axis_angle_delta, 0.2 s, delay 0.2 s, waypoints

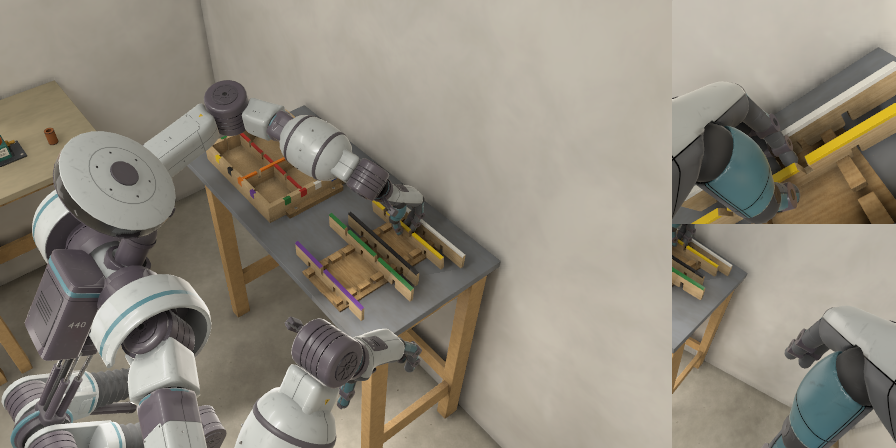R 377 -582 297, 0 0 -100, 100 0 0, 119, tips 21 -14 152, 30 130 154, 6 130 155. L 835 -149 62, 0 -1 -100, -100 0 0, 17, tips 21 -39 153, 33 -77 155, 9 -77 154. Base. Camera -40 -1067 1366, 40 57 -72, 81 -59 -2

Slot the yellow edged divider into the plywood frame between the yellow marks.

right position: 0.0 0.0 0.0; thumb: 0.0 0.0 0.0; index: 0.0 0.0 0.0
left position: 0.1 -0.1 -0.6; rotation: 0.12 0.95 0.29 0.1; gripper: 1.7; thumb: 0.0 0.0 0.0; index: 0.0 0.0 0.0; middle: 0.0 -0.1 0.0
base: 0.0 0.0 0.0
